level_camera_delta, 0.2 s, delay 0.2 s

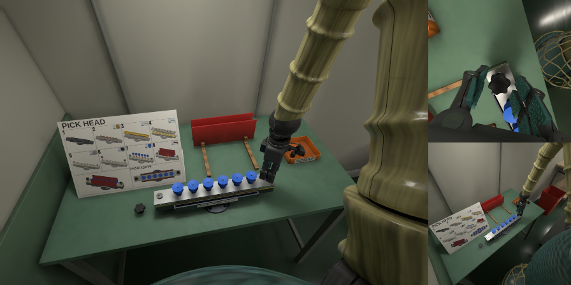R 201 599 471, 0 100 0, -48 0 -88, 51. Base. Head -22 44. Camera 1577, 0 70 72, 100 0 0

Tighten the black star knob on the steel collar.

R501500501500402500500
